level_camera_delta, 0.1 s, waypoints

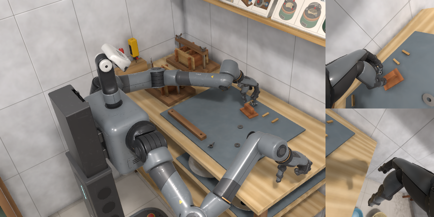R 350 1043 924, 0 100 0, 93 0 37, 90, tips 16 -8 123, 28 97 126, 6 101 125, -13 41 67. L 295 1061 1435, -1 100 1, -91 0 -41, 31, tips 17 -23 124, 26 -71 124, 6 -70 125, -13 -40 67. Base. Camera 1163, -7 60 80, 99 12 0

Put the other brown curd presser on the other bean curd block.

R500500500500500500501t500500500i501506498m500500500r500500500 L499539502500501499499t500500500i500500500m500500500r500500499 B500500500
